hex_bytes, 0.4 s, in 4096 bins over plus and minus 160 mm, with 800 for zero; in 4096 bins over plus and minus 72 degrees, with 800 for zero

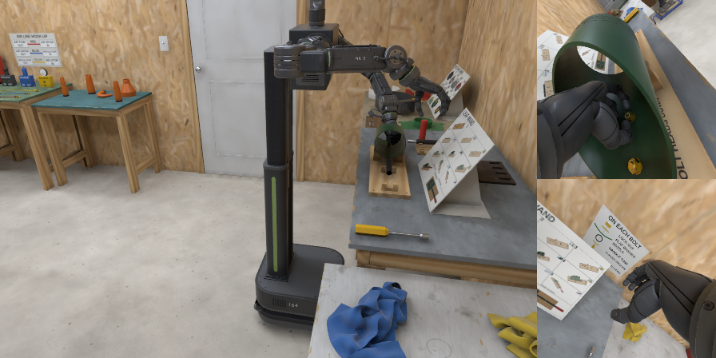R 481 344 1153, 20 98 -5, 95 -21 -23, 45, tips 12 11 105, 18 67 105, 3 68 105, -11 68 102, -23 70 92. L 524 654 1664, 0 100 0, -7 0 100, 6, tips 9 -26 90, 21 -52 91, 6 -37 59, -8 -34 53, -18 -34 47. Base. Camera 1595, -1 43 90, 100 3 0

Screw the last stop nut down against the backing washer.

8027FD7FD80080080072B800800800800800800800800800800800800800800800800800800800800800FFF8287A47E17E98727E0800800800800800800800800800800800800
